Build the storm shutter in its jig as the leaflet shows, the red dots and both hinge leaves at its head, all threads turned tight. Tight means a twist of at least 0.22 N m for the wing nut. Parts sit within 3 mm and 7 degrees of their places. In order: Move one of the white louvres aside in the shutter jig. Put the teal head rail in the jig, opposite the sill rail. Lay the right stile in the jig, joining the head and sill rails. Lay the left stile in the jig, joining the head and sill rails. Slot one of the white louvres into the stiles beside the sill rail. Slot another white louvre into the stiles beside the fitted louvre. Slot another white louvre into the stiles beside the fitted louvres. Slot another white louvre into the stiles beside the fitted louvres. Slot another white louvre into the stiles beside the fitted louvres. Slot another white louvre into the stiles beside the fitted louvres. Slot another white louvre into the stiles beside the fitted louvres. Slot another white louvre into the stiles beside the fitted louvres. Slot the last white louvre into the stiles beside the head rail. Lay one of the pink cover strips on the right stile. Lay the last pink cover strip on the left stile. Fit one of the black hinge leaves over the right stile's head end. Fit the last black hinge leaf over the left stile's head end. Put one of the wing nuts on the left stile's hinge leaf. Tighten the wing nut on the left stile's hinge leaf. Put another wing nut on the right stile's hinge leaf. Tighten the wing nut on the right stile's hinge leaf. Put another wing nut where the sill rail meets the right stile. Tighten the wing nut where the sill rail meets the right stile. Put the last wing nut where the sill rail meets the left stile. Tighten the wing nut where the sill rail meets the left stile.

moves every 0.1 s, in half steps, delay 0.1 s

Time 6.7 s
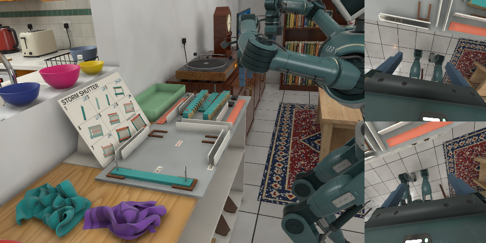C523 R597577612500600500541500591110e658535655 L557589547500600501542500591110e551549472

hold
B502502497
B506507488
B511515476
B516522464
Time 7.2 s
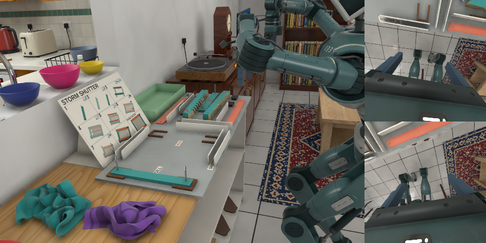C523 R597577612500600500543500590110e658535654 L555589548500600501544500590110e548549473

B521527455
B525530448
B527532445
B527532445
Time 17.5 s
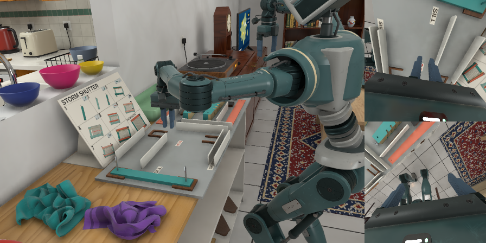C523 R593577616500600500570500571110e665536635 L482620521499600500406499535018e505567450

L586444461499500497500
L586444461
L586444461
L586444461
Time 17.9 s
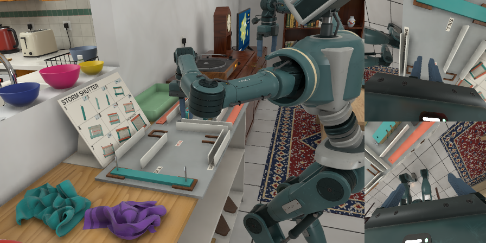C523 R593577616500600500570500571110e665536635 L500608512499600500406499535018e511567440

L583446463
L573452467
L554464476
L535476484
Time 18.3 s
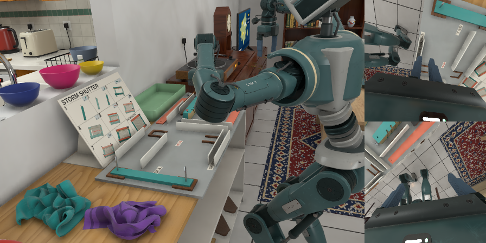C523 R593577616500600500570500571110e665536635 L516597504499600500406499535018e516568434

L516488493
L507496497
hold
hold
B500500501
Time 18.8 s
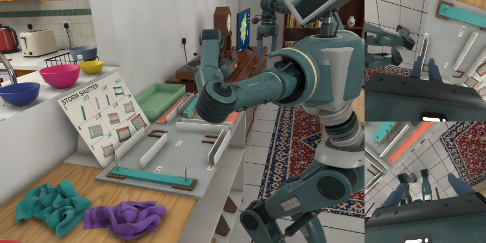C523 R593577616500600500570500571110e665536635 L520595503499600500406499535018e516568433

B501503509
B503510523
L498502499 B506518539
B507525553
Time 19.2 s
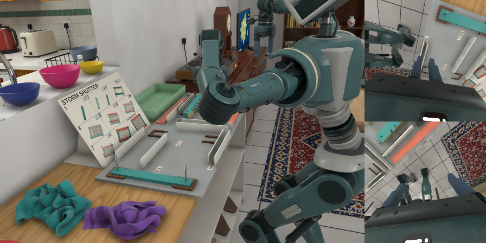C523 R587577613500600500567500574110e660536635 L518595497499600500405499531018e517568429

B508529563
B509532570
B509533572
B509531569
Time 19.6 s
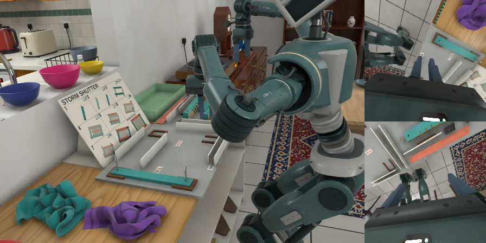C523 R558577598500600500552500586110e628536634 L512595471500600500401500512018e524568405

B508528562
B507523552
B505517538
L501498503500500500500 B503510524
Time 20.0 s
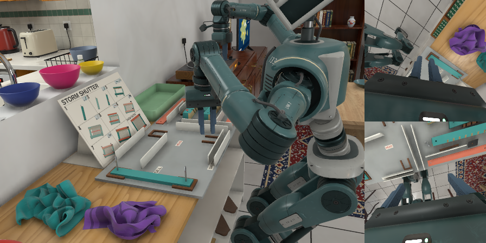C523 R535577579500600500536500593110e596536626 L512595446500600500400500495018e536568382

hold
hold
hold
hold
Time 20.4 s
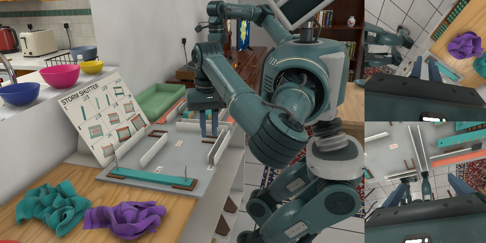C523 R532577576500600500534500594110e589536623 L512595443500600500400500493018e539568378

hold
R499504506500510500460
R498512515500520500460
R493522526500538500460
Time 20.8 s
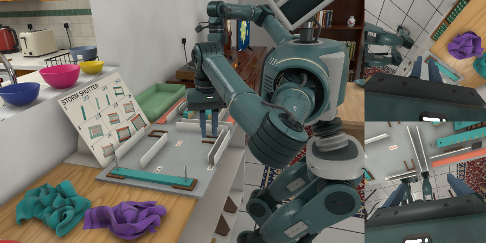C523 R532578577500600500538500592102e589536624 L512595443500600500400500493018e539568378

R493528535500552500460
R492534544500564500460e519514511
R490538548500570500460e520512510
R489538549500572500460
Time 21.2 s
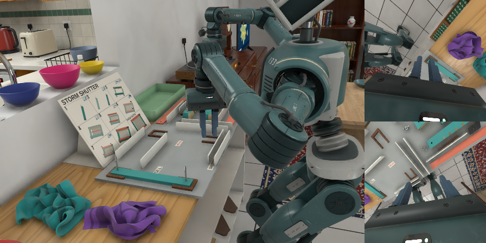C523 R530584585500600500571500571066e592539626 L512595443500600500400500493018e539568378

R489538549500572500460
R490540548502570501463
R492540549502572501500
R492538549500572500500e512512507
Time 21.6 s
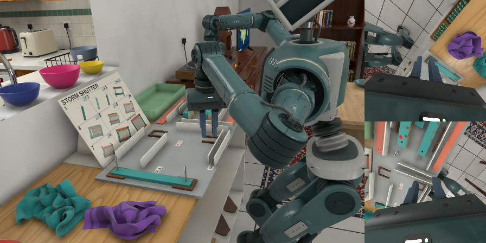C523 R528592595500600500597500525030e595542628 L512595443500600500400500493018e539568378

R490538548500570500500e509508505
R489538549500572500500e507508504
R490538548500572500500
R490538548502572501500
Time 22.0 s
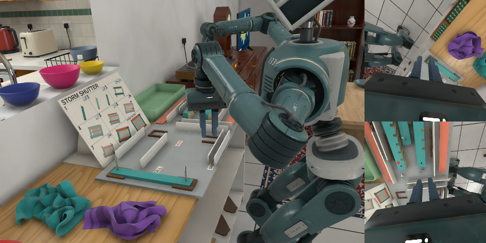C523 R525600605500600500596500473016e597545629 L512595443500600500400500493018e539568378

R492540549502572501500
R492540549500570500500
R491538550500570500500e498528508
R489538549502572501500e494524506
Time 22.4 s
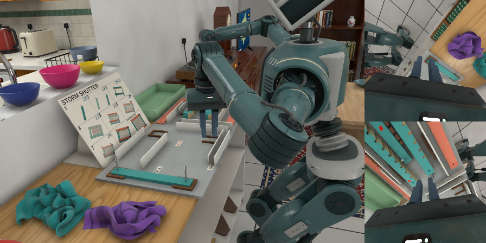C523 R523609616500600500570500428016e598548630 L512595443500600500400500493018e539568378

R489538549502572501500e498514503
R490538548500570500500e492512502
R490538548500572500500e492526505
R492540549502572501500e491524504
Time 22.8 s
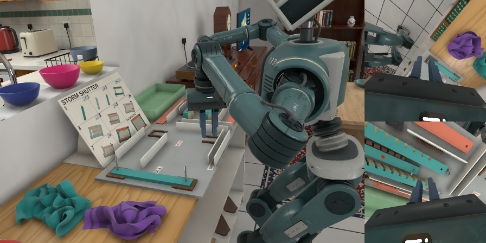C523 R521617626500600500524500403016e596552631 L512595443500600500400500493018e539568378

R492540549502570501500
R491536541502560501500
R494536534500548500500
R496528519500530500500
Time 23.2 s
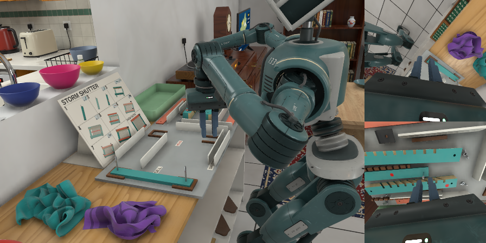C523 R519625636499600500477500403016e594557632 L512595443500600500400500493018e539568378

R498518508500516500500
R500508504
hold
R500500500
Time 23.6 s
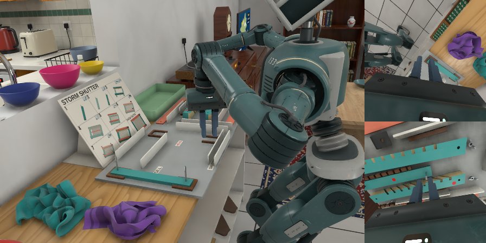C523 R519628638500600500466500406016e593558632 L512595443500600500400500493018e539568378

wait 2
R498504499
R497510498
R495520497
R495528497502500501500
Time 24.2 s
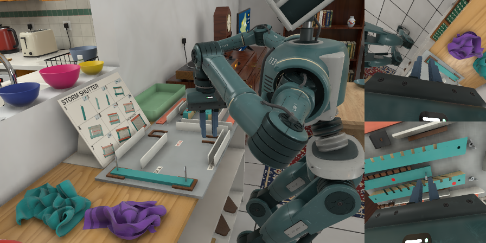C523 R518629637500600500466500406016e592558632 L512595443500600500400500493018e539568378

R497532498
R498534499
R500532500
R500528500
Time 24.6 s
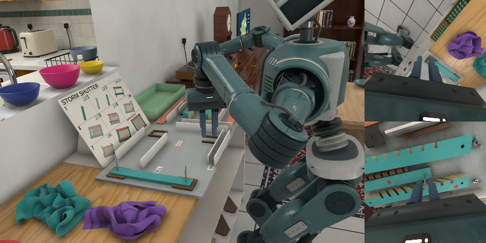C523 R518636637499600500466500406016e590560632 L512595443500600500400500493018e539568378

R500522500
R500514500
hold
hold
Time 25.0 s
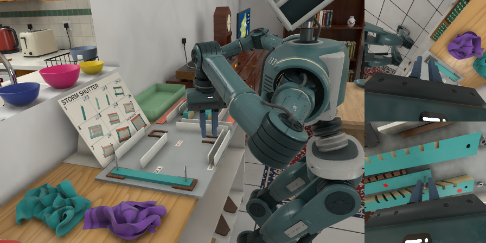C523 R517641637499600500466500406016e590562632 L512595443500600500400500493018e539568378

R500500500500500500484
hold
hold
hold
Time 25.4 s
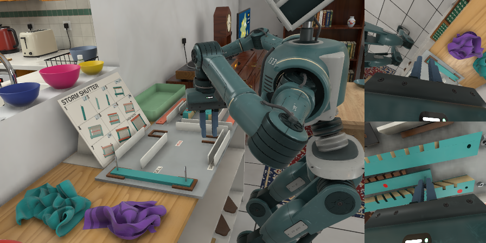C523 R518641637499600500466500406006e590562632 L512595443500600500400500493018e539568378

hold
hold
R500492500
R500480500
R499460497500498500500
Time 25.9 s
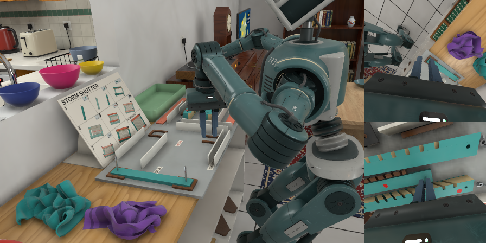C523 R518640637499600500466500406005e590562632 L512595443500600500400500493018e539568378

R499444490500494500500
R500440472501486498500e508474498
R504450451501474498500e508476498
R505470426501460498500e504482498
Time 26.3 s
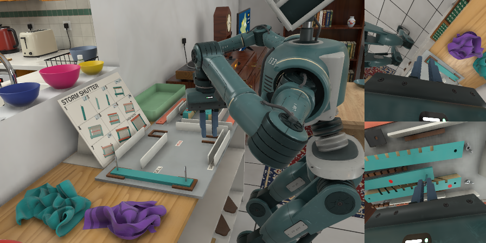C523 R518629633499600500473500404009e592559632 L512595443500600500400500493018e539568378

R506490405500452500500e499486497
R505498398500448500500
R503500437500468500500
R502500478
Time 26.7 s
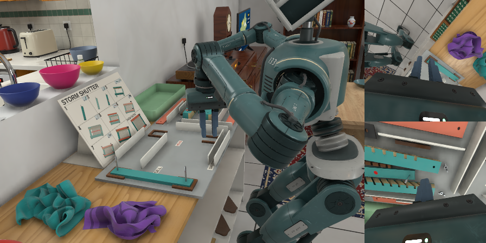C523 R519626614499600501507501400000e592555631 L512595443500600500400500493018e539568378

hold
hold
R498500511500506500516
R498500527500514500500
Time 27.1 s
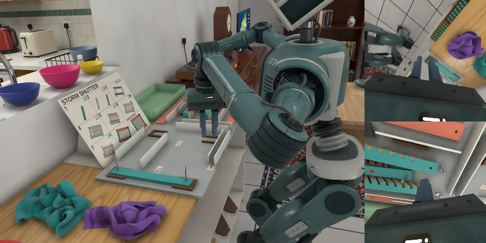C523 R519626613499600501508501400000e591555631 L512595443500600500400500493018e539568378

R495500551500528500500
R494500569500538500500
R492504572500538500500
R493508561500532500500
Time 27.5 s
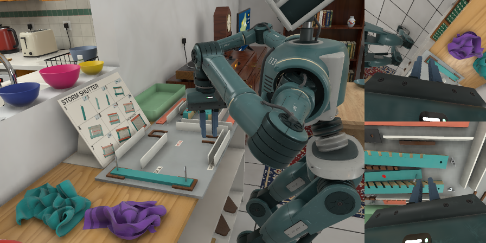C523 R518626625499600500486500401016e592556631 L512595443500600500400500493018e539568378

R495510539500522500500
R498510520500510500500
hold
hold
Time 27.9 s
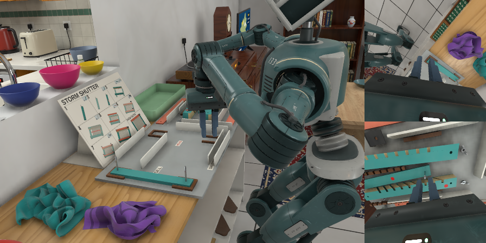C523 R517628632499600500473500404016e591558631 L512595443500600500400500493018e539568378

hold
R500506500
R500514500
R500526500
R500534500
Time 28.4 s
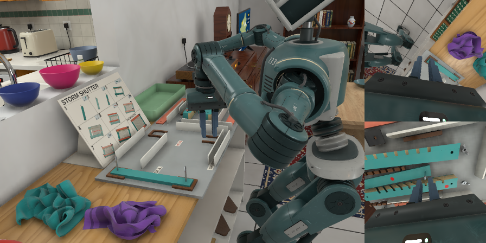C523 R517630632499600500473500404016e591558632 L512595443500600500400500493018e539568378

R500540500
R500542500
R500540500e489508498
R500536500e489508498
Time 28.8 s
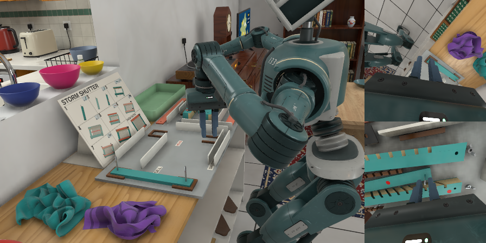C523 R517638632499600500473500404016e590561632 L512595443500600500400500493018e539568378

R498524499e494504499
R501516498
R501508498
R500504500
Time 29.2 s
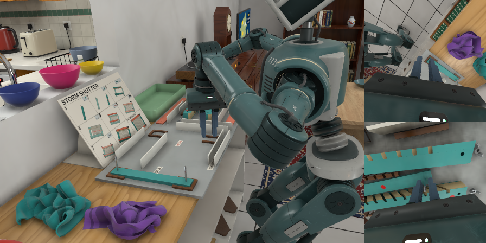C523 R517643632499600500473500404016e588562631 L512595443500600500400500493018e539568378

hold
hold
R500498500500500500484
hold
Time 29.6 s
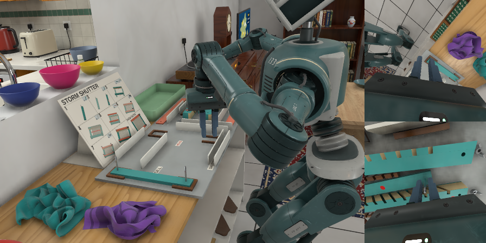C523 R517644632499600500473500404016e588562631 L512595443500600500400500493018e539568378

hold
hold
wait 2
R500492500
R500482500
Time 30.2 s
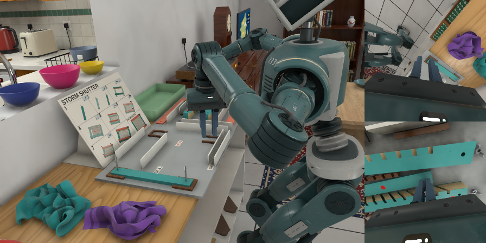C523 R517644632499600500473500404005e588562631 L512595443500600500400500493018e539568378

R500466500
R500454500
R500444500
R500442500
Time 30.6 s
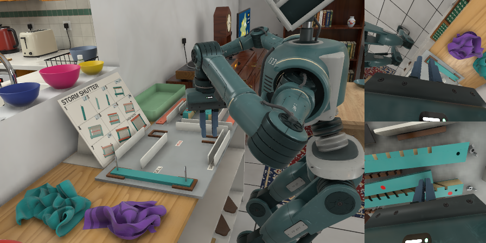C523 R517637632499600500473499404005e590560631 L512595443500600500400500493018e539568378

R499444490502494501500
R501452475503486499500
R505468449501474498500
R506482424501462498500
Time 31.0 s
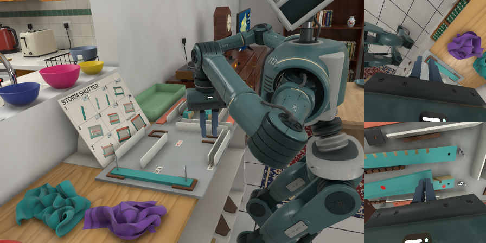C523 R517626629499600500478500403005e592557631 L512595443500600500400500493018e539568378

R507492404500450500500e491486495
R507496395500444500500e484484492
R509498391500444500500e477484491
R508498390500444500500
